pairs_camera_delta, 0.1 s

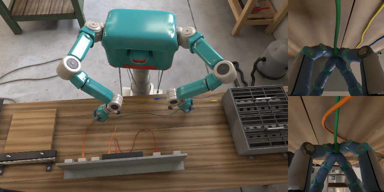R -285 129 1210, -63 46 63, -42 47 -77, 6, tips 0 -13 122, 15 0 122, 0 6 118, -5 0 118. L 291 70 1250, 63 32 71, -63 -33 70, 5, tips 0 13 121, 15 0 122, 0 -6 117, -5 0 117. Base. Camera 2015, 1 -48 -88

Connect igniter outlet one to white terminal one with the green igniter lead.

R: position x=+0 y=-1 z=-2 rotation rx=+0.0 ry=+0.0 rz=+0.1 grip=-6 thumb thumb_x=+0 thumb_y=+8 thumb_z=-4 index index_x=-14 index_y=+0 index_z=-7 middle middle_x=+0 middle_y=-4 middle_z=-2 ring ring_x=+3 ring_y=+0 ring_z=-1 | L: position x=-1 y=+0 z=-3 rotation rx=+0.0 ry=+0.0 rz=-0.1 grip=-5 thumb thumb_x=+0 thumb_y=-13 thumb_z=-8 index index_x=-23 index_y=+0 index_z=-14 middle middle_x=+0 middle_y=+12 middle_z=-8 ring ring_x=+11 ring_y=+0 ring_z=-7 | base forward=+0 left=+0 turn_left=+0.0
